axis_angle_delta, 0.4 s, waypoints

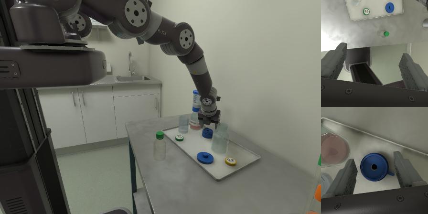R 633 -16 56, 39 31 -87, 62 -78 0, 66. L 312 125 485, 24 -34 -91, -21 -93 29, 94. Base. Camera 144 -584 406, 33 88 -33, 94 -35 1

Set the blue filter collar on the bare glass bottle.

right position: 0.1 0.0 -0.7; rotation: -0.04 -0.91 -0.41 0.2
left position: 0.0 0.0 0.0
base: 0.0 0.0 0.0
